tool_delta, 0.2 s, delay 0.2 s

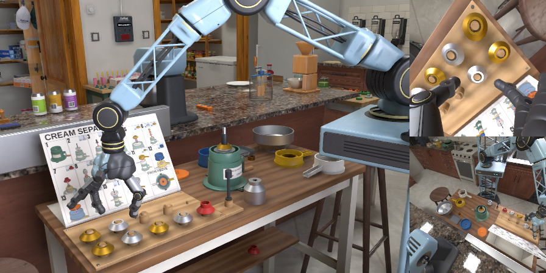R -264 501 1006, -4 100 1, -98 -4 21, 74, tips 0 -51 176, 30 124 157, 0 47 178, -30 124 157. Base. Camera 573, -1 28 96, 100 3 0

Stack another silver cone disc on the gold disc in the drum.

R499500506500500497500t500500500i500500500m500500500r500500500 B500500500
